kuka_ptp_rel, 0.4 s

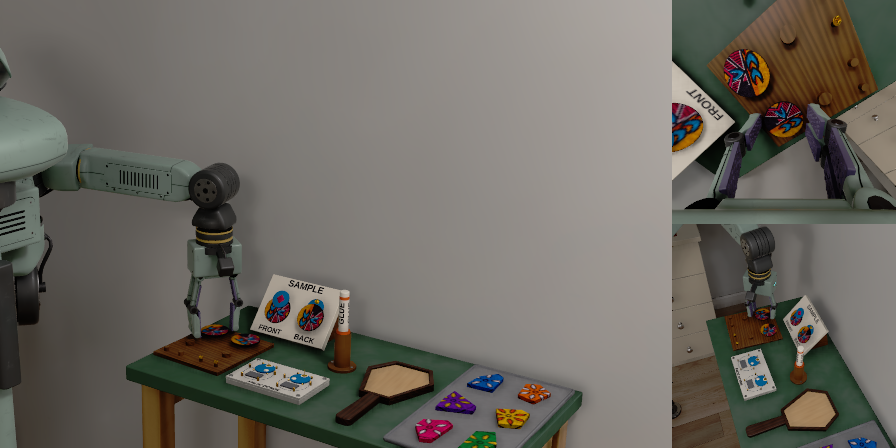R joints -51 105 81 124 73 89 51, 604 -86 31, 0 0 -100, -83 56 0, 57. Torso joints 619. Camera -756 -1289 757, 78 55 -29, 58 -81 3

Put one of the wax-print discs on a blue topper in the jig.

PTP_REL {A1 -0.06, A2 -0.21, A3 0.00, A4 -0.28, A5 -0.30, A6 0.05, A7 0.32}
GRIP(46.9)
